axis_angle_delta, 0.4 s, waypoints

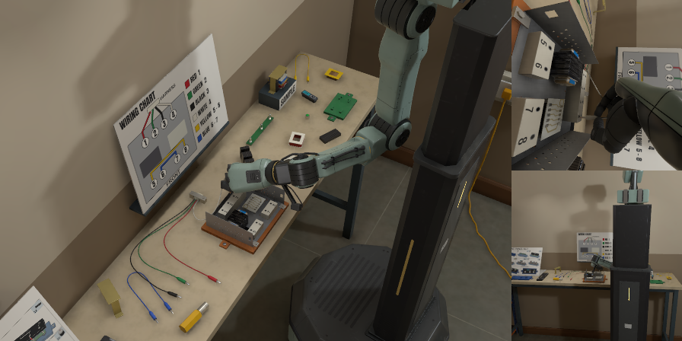R 361 304 83, 63 -43 -65, 61 79 7, 0, tips 19 45 128, 25 63 130, 8 54 76, -13 52 68. Base. Camera -427 1306 1472, 40 -56 -73, -81 -59 0

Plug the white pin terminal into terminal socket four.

position: 0.0 0.0 0.6; rotation: 0.12 -0.89 -0.43 6.3; thumb: 0.5 0.9 -0.4; index: 0.2 -0.9 -0.4; middle: 0.0 0.1 -0.2; ring: -0.1 0.1 -0.2
base: 0.0 0.0 0.0
